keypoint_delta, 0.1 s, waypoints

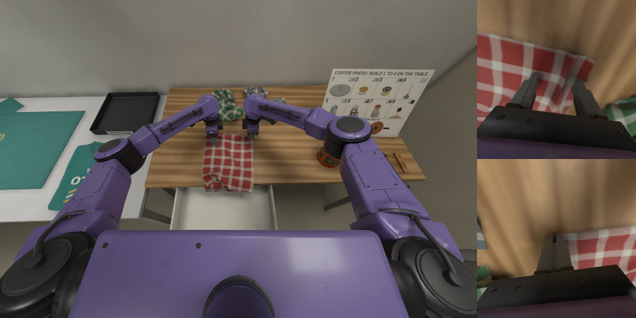R 63 654 475, 0 100 0, 3 0 -100, 4. L -116 650 465, -1 100 0, -4 0 100, 60. Base. Head 0 62. Camera 1522, 0 88 47, 100 0 0

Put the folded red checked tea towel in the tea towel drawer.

R501500500498500496498500505 L504505501501500501501501501 B500500500 E500499
